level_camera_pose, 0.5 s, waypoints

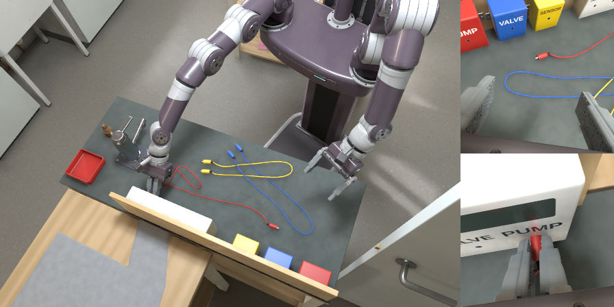R -369 1107 415, -27 76 -59, -91 0 41, 12. L 172 962 374, -55 75 -38, -56 0 83, 94. Base. Camera 1163, -8 89 44, 100 9 0
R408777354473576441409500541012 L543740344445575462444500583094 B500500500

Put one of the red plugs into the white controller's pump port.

R407775352474577441409500541000 B499500499
